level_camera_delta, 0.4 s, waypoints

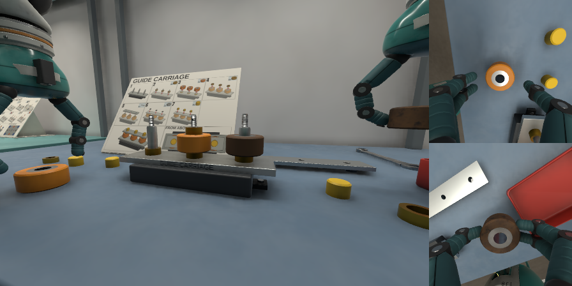R 269 3 201, 0 100 0, 76 0 -65, 50, tips 0 -36 135, 12 30 131, -12 32 132. L -268 51 234, 0 100 0, 26 0 97, 80, tips 0 49 145, 12 -48 147, -12 -48 147. Base. Camera 102, 0 14 99, 100 0 0

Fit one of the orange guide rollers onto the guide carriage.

R594518479499471499485t500510497i500493498m500493498 L500500500500500500499t500500500i500500500m500500500
